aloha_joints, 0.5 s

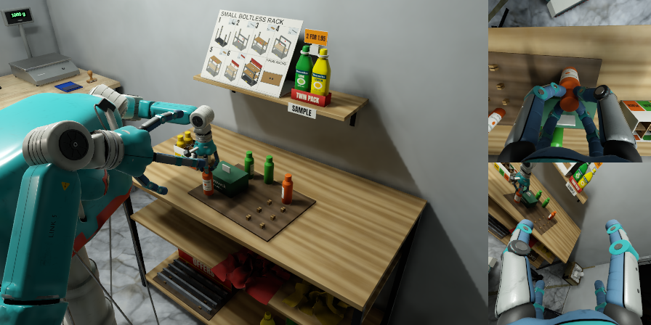R joints 69 40 -18 127 82 -78 110, 373 -32 560, 31 83 -46, 94 -33 4, 126, tips 0 -73 123, 72 0 123, 0 72 123, -72 0 123. L joints -35 58 24 122 64 -91 28, 193 544 139, 1 0 -100, -92 -38 -1, 20, tips 0 16 122, 16 0 122, 0 -17 122, -17 0 122. Torso joints 563. Base. Camera 675 -564 905, -25 81 -52, 96 28 -1
[-0.614, 1.020, 0.423, 2.124, 1.115, -1.590, 0.490, 0.16, 0.000, 0.016, 0.122, 0.016, 0.000, 0.122, 0.000, -0.017, 0.122, -0.017, 0.000, 0.122, 1.197, 0.697, -0.315, 2.220, 1.436, -1.353, 1.928, 1.00, 0.000, -0.073, 0.123, 0.072, 0.000, 0.123, 0.000, 0.072, 0.123, -0.072, 0.000, 0.123, 0.563, 0.000, 0.000, 0.000]

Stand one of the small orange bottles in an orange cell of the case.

[-0.779, 1.056, 0.805, 2.103, 1.327, -1.726, 0.334, 0.03, 0.000, -0.005, 0.109, -0.014, 0.000, 0.101, 0.000, 0.013, 0.102, 0.013, 0.000, 0.102, 1.197, 0.697, -0.315, 2.220, 1.436, -1.353, 1.928, 1.00, 0.000, -0.073, 0.123, 0.072, 0.000, 0.123, 0.000, 0.072, 0.123, -0.072, 0.000, 0.123, 0.563, 0.000, 0.000, 0.000]
